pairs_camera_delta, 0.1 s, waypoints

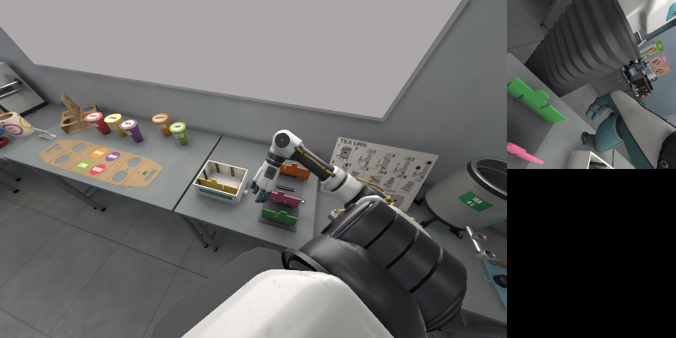R 31 99 660, -29 59 75, -29 69 -66, 30, tips 15 24 125, 24 69 125, 7 69 125, -10 40 66, -21 39 60. Base. Head -35 50. Camera 742, 0 -63 -77

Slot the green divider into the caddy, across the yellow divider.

position x=+72 y=+39 z=-12 rotation rx=-4.4 ry=+10.0 rz=-9.6 grip=+1 thumb thumb_x=+0 thumb_y=-1 thumb_z=+0 index index_x=+0 index_y=+1 index_z=+0 ring ring_x=+0 ring_y=+0 ring_z=-1 little little_x=+0 little_y=+0 little_z=+0 | base forward=+0 left=+0 turn_left=+0.1 | head pan=+0.3 tilt=+0.0
